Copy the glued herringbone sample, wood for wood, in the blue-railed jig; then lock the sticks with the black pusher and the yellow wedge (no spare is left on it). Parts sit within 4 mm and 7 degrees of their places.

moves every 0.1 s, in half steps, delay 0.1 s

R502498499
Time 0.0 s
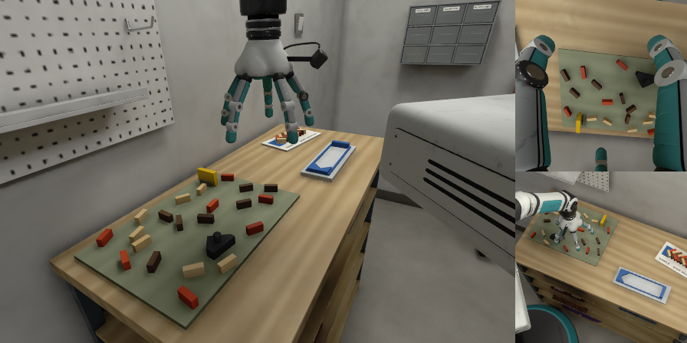C527 R507541382500600500402500480158t500410647i585472647m553573647r447573647l415472647e563411329

Ri502499499l498499499
Ri510497495l490497495
Ri519494490l481494490
Ri518494489l482494489
Ri517495487l483495487
Ri509497492l491497492
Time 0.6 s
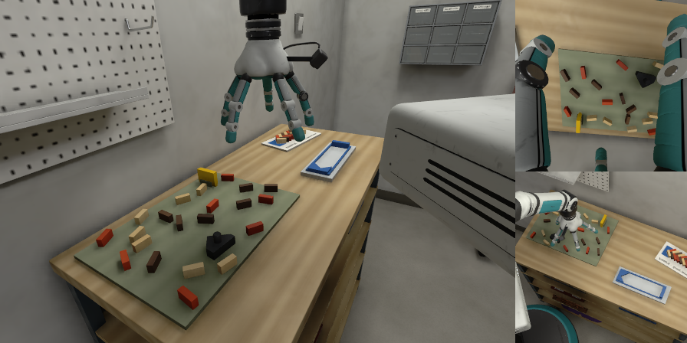C527 R507541382500600500402500480158t500410647i604466637m553573647r447573647l396466637e563411329

Ri509497492l491497492
hold
Ri504499496l496499496
R500498494t500504500m498497500r502497500
R497500489t500507500m496494500r504494500
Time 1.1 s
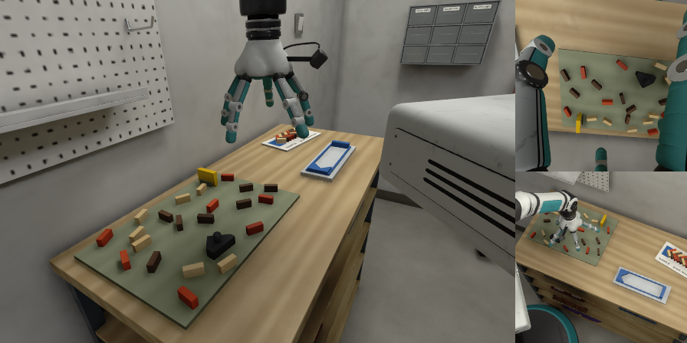C527 R507541381500600500402500480158t500410647i613463629m553573647r447573647l387463629e563411329

R491502481501496502500t500510500m494492500r506492500
R481504470499494502500t500510500m494492500r506492500
R472506457500494500500t500508500m494492500r506492500
R465510447500492500500t500506500m494492500r506492500
R459512437500490500500t500505500m494491500r506491500
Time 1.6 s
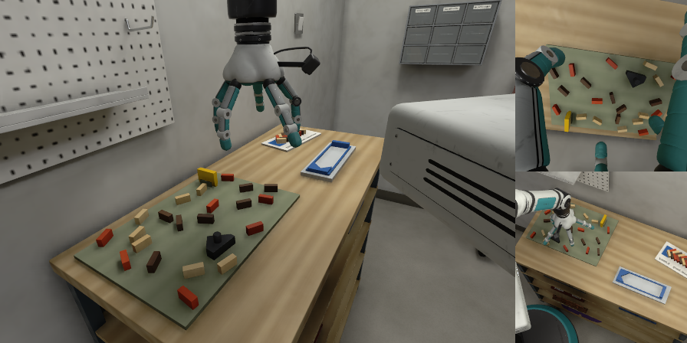C527 R501542374500600500403500476133t500425647i613463629m544560647r456560647l387463629e561411327

R453514429500488500500t500506500m494491500r506491500
R447516419499488502500t500507500m494491500r506491500
R441516413499488502500t500508500m493491500r507491500
R438518409500486500500t500508500m493491500r507491500
R436520406500484500500t500508500m493491500r507491500
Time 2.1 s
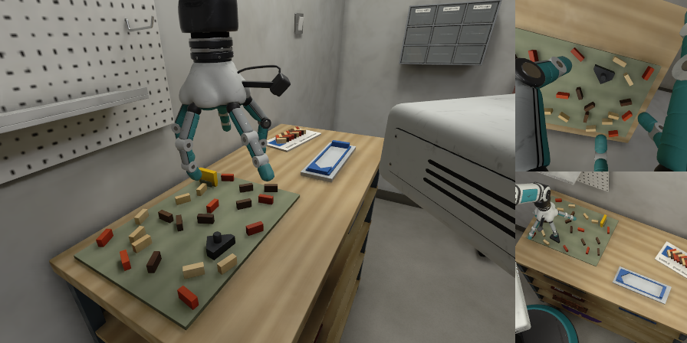C527 R486547353500600501406500466104t500436647i613463629m534546647r466546647l387463629e554413321

R435520404499484502500t500508500m493491500r507491500
R434518406499486502500t500508500m493491500r507491500
R436520406498486501500t500509500m493491500r507491500
R438520409498486501500t500509500m493490500r507490500
R441518413499486502500t500510500m493490500r507490500
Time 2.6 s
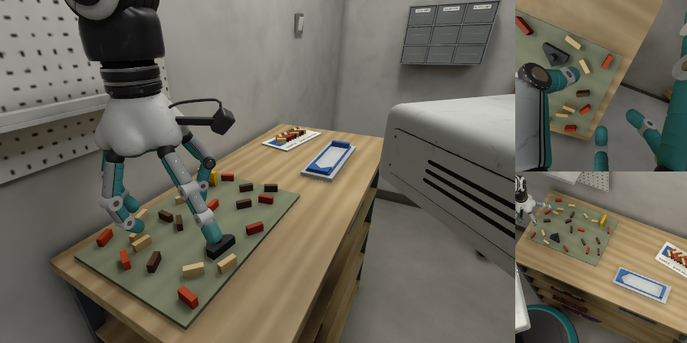C527 R468553327500600501412501453072t500449647i613463629m524533647r476533647l387463629e541419313

R445516421499488502500t500511499m493490499r507490499
R451514429498488501500t500511499m493491499r507491499
R457512437498490501500t500511500m493491500r507491500
R465510447499492502500t500511500m497496500r503496500
R472508457500494500500t500511500m497496500r503496500
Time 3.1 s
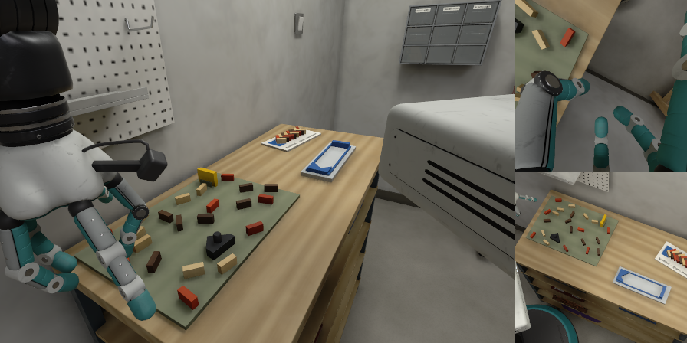C527 R454558307500600500417500444038t500466647i613463629m514519647r486519647l387463629e531426305

R480504468500494500500t500511500m498497500r502497500
R487502480t500506500m499499500r501499500
R494500490t500505497i498501502m496493497r504493497l502501502
Rt500501500i500500501m499499500r501499500l500500501
Rm500499500r500499500
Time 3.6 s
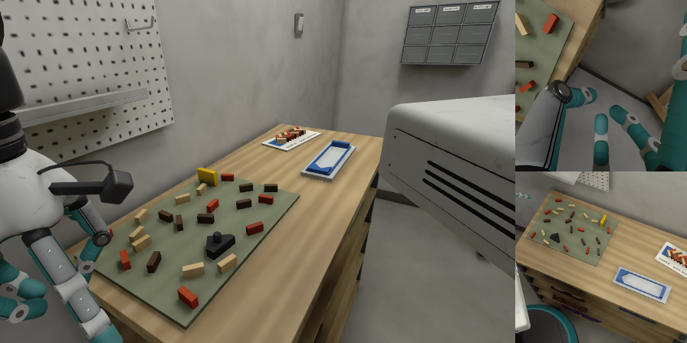C527 R449559301500600501419500441021t500479645i612464629m510514646r490514646l388464629e527430301

Rt500507497i497501503m497496497r503496497l503501503
Rt500500501i499500500m501501500r499501500l501500500
Rt500499501m501501501r499501501
Rt500503499i501500499m498498499r502498499l499500499
R504496501t500501500i503499497m501502501r499502501l497499497
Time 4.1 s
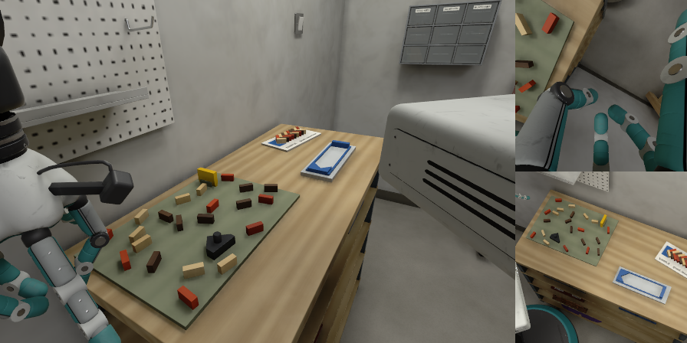C527 R449559301500600500419500441020t500480646i609465633m510514646r490514646l391465633e527430301

Rt500500501
hold
hold
hold
B502498500
B509491500
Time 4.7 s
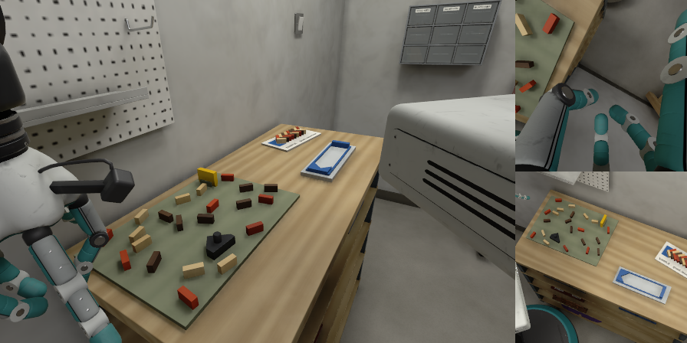C527 R449559301500600500419500441022t500481647i609465633m511515646r489515646l391465633e528430301

B518482500
B526473500
B533466500
B539461500
B543457500
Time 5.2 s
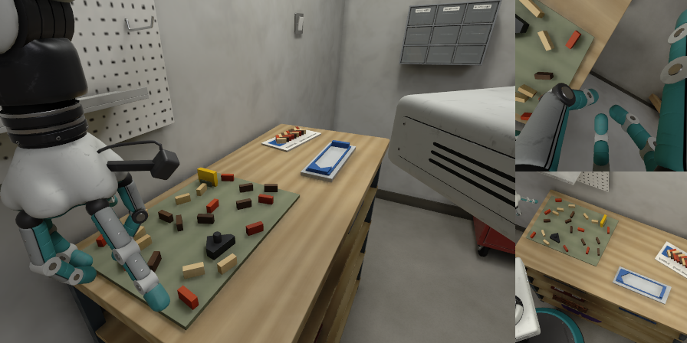C527 R458559314500600501419500441022t500481647i609465633m511515646r489515646l391465633e537429314

B544454500
B545454500
B544456500
B540459500
B535464500
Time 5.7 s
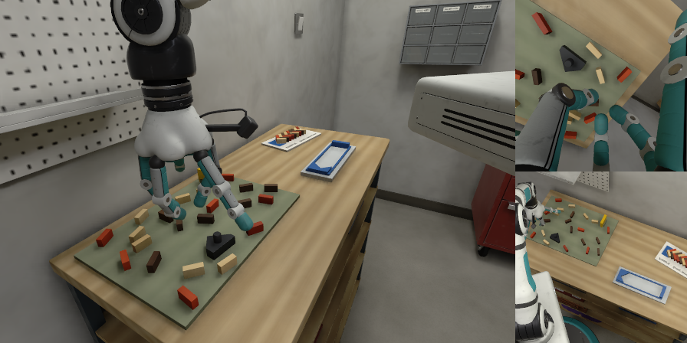C527 R477558342500600500419500441022t500481647i609465633m511515646r489515646l391465633e555430342

B529471500
B521479500
B513487500
hold
hold
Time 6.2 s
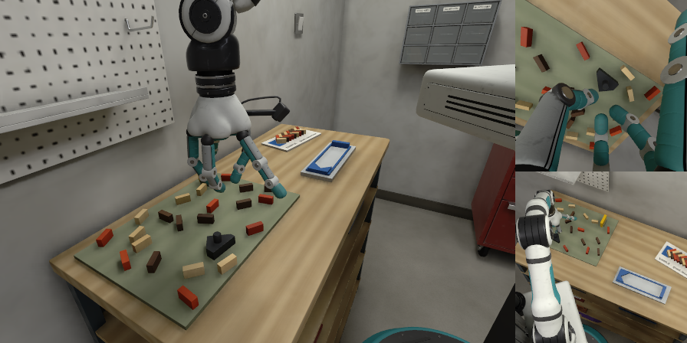C527 R488559359500600500419500441022t500481647i609465633m511515646r489515646l391465633e566430358

hold
hold
hold
hold
hold
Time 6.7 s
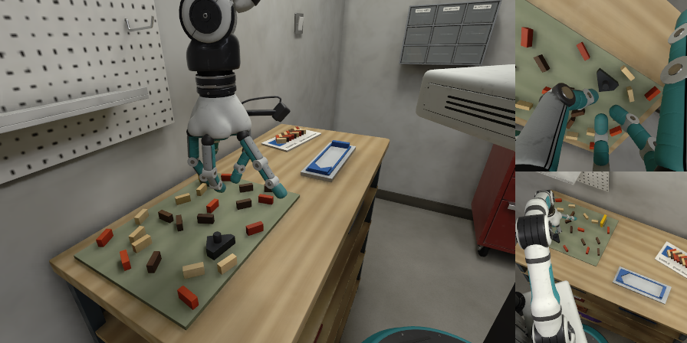C527 R488559358500600500419500441022t500481647i609465633m511515646r489515646l391465633e566430358

hold
R496494493499488502500
R490490485497472503500
R480490476495454505500
R472494467492440506500
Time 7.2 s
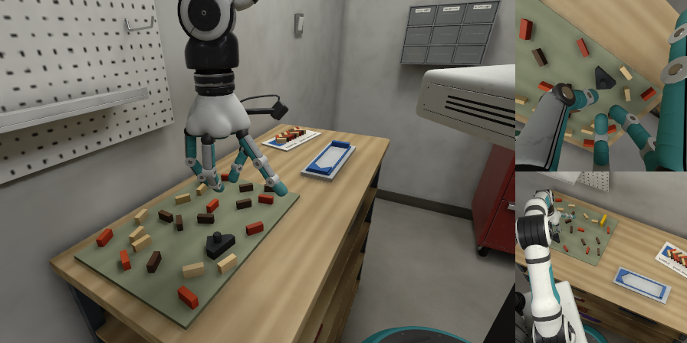C527 R487558357499600500426499433022t500481647i609465633m511515646r489515646l391465633e567430358

R467498462490428506500
R463500459490424506500
R463510459489422503500
R463526459489424503500
R468554464489434501500
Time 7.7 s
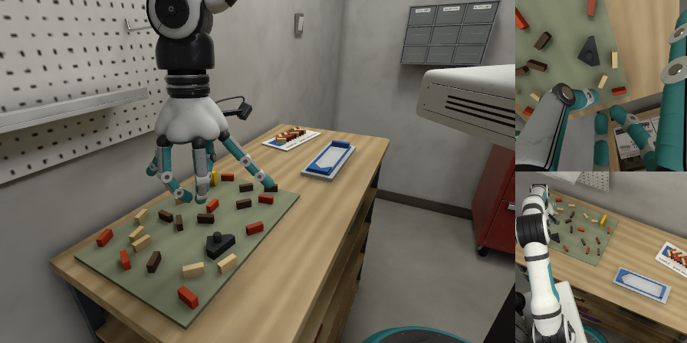C527 R477558346499599489482489402022t500481647i609465633m511515646r489515646l391465633e561436356

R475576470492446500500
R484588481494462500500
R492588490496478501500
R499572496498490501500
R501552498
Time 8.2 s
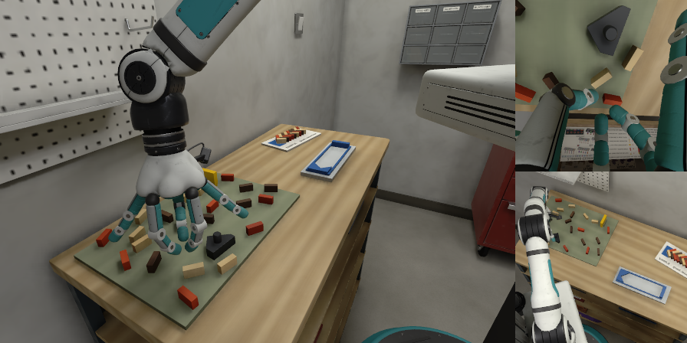C527 R471578339505598483526483405022t500481647i609465633m511515646r489515646l391465633e550455354

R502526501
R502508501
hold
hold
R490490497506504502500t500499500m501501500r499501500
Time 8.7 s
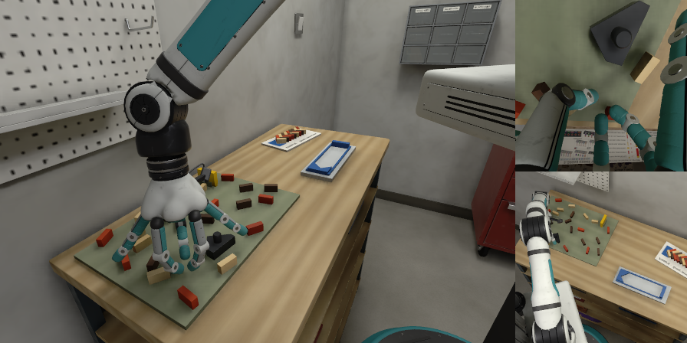C527 R471586339505598483527482405022t500481647i609465633m511515646r489515646l391465633e548460354

R476484496510510503500t500497500m502502500r498502500
R459486489515518504500m502502500r498502500
R448494486520522503500
R450502486518520503500
R465508491514516504500
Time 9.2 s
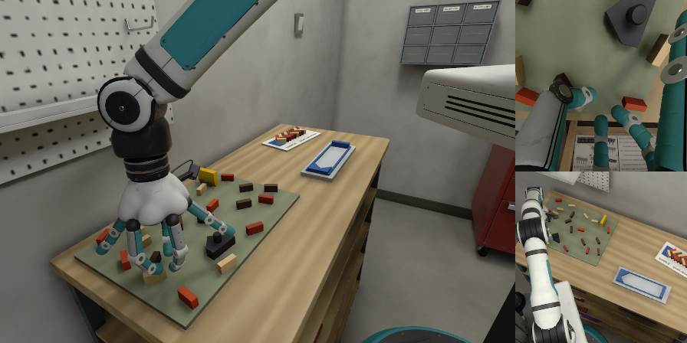C527 R462584337502600493516493402027t500478647i609465633m513517646r487517646l391465633e547465350

R484506498508508502500
R496500499
R502498501
hold
R502496501499502502500t500498500m501501500r499501500
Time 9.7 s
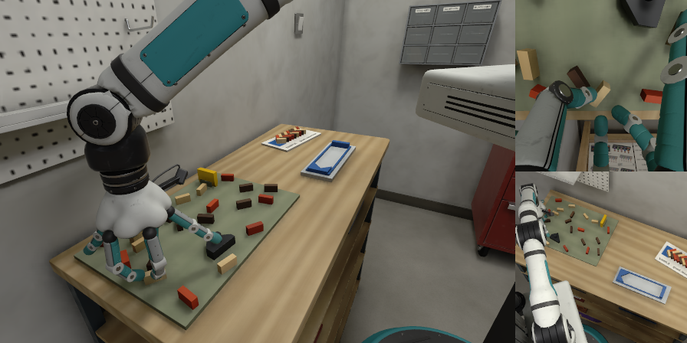C527 R457585336500600500509500400028t500478647i609465633m513518647r487518647l391465633e545472348

R502494501500512500500t500495500m503504500r497504500
R504490499500524500500t500492500m505507500r495507500
R506492500500540500500t500492500m505508500r495508500
R506494500500554500500
R506496500500564500500m502503500r498503500
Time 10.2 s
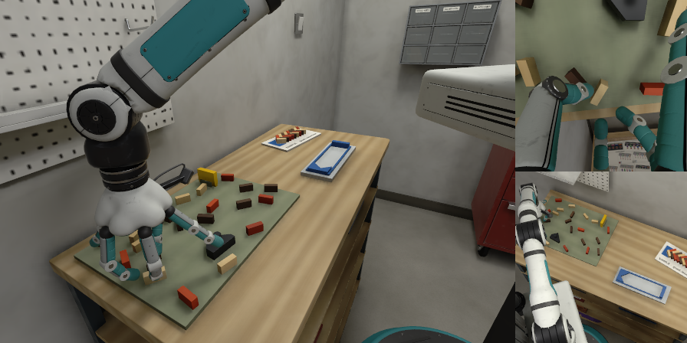C527 R457584336500600500491500400043t500470647i609465633m517523646r483523646l391465633e546470348

R506496500500568500500
R506498500500564500500
R506502500500558500500
R506506500500544500500
R506508500500530500500
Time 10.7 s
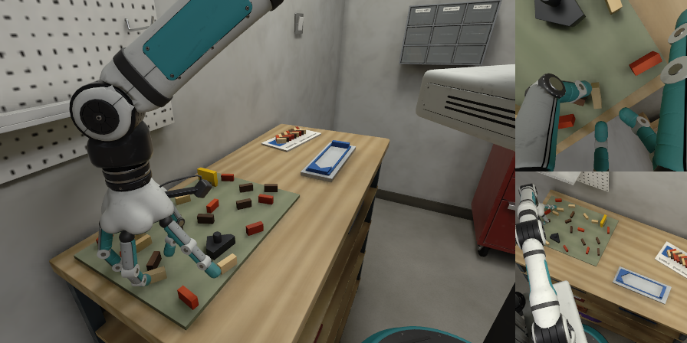C527 R458584336500600500437500422049t500468647i609465633m519526646r481526646l391465633e546469347

R504504499500516500500
R502500501
hold
hold
R508482502500492500500t500502500m499499500r501499500
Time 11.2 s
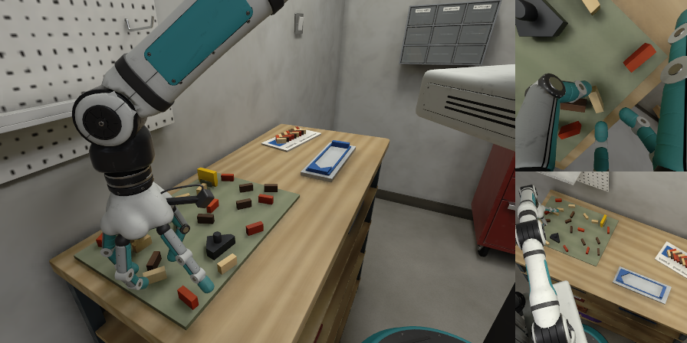C527 R458585336500600500426500432049t500468647i609465633m519526646r481526646l391465633e546470347

R516468502502480501500t500506500m497496500r503496500
R526466503502458501500t500509500m495493500r505493500
R538474506502438499500t500510500m494491500r506491500
R545482508505426497500t500505500m497496500r503496500
R549490509505420497500t500504500m497496500r503496500
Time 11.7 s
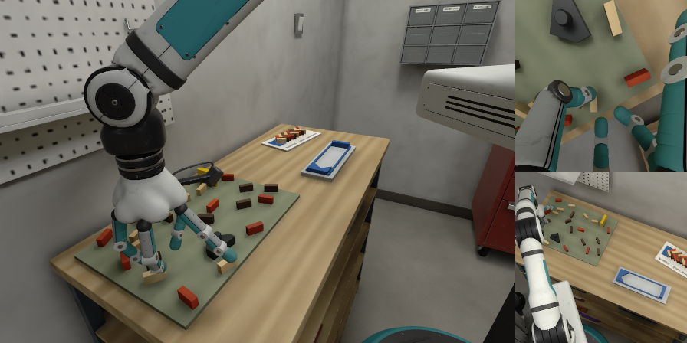C527 R465579337500600502456502410030t500478647i609465633m514519647r486519647l391465633e548461347

R550496507504418499500t500503499m499498499r501498499
R549498509504418499500t500509495i501499499m495493496r505493496l499499499
R551500510504418499500t500501500i504499497m499498500r501498500l496499497
R550504507504418501500t500503499i503499497m498498499r502498499l497499497
R548510507506424502500t500506497i499500501m496495497r504495497l501500501
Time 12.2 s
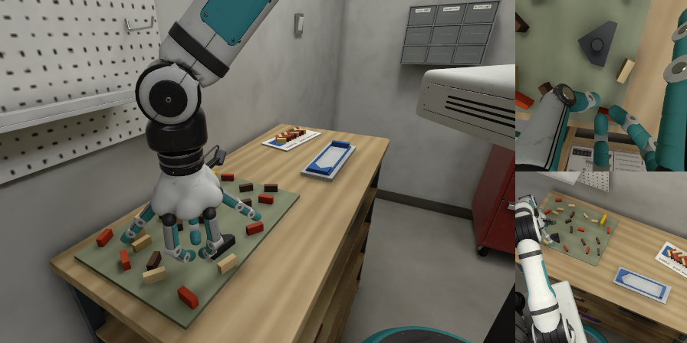C527 R478579339498600505531506405019t500484645i611464631m511515645r489515645l389464631e554449347

R542516507504434501500t500498501i502499498m501501501r499501501l498499498
R529524506502452501500
R519528505502470501500t500494503
R510520503502486501500m501501501r499501501
hold
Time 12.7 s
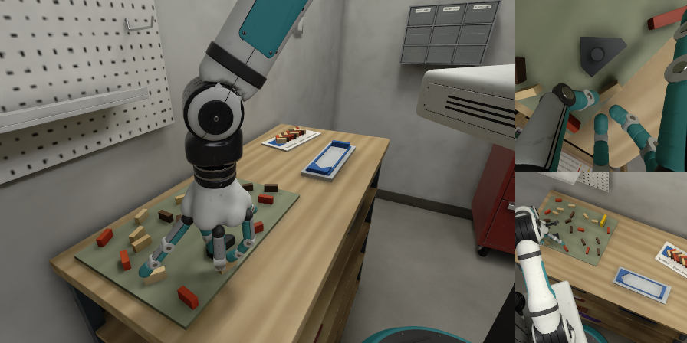C527 R486585340494600506571509430021t500482646i612463630m511515646r489515646l388463630e556445347

hold
hold
R512518509500502500500t500503500i501500499m498498500r502498500l499500499
R518534517498504499500t500504500m497496500r503496500
R515530514t500505500
R507514506t500504500m497496500r503496500
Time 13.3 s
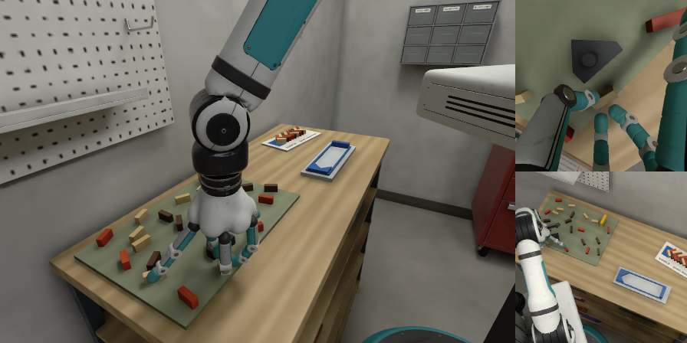C527 R487589342494600506570509429017t500484646i611464631m510514647r490514647l389464631e555447347

Rt500505500m497496500r503496500
R502500501t500501500m500499500r501499500
Rt500504498i501500499m499497498r501497498l499500499
R501498502t500506496i498501502m498496497r502496497l502501502
R501490502i495501504r502496497l505501504
